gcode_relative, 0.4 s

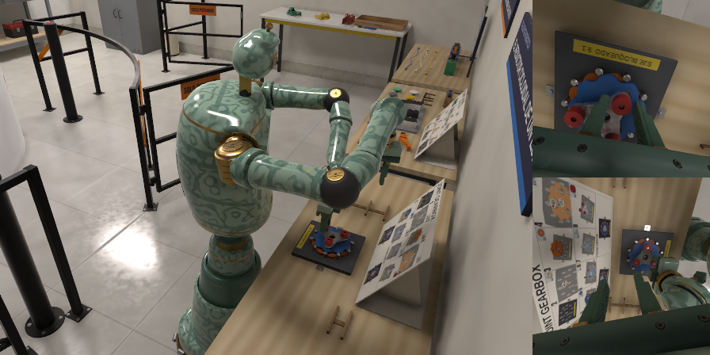R 445 -178 344, 1 0 -100, -100 9 -1, 36. L 344 -72 74, 0 0 -100, 39 92 0, 36. Base. Camera 166 -1167 968, -3 84 -54, 100 6 4

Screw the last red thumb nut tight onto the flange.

T2 G91 G1 X-2.4 Y19.8 Z56.2
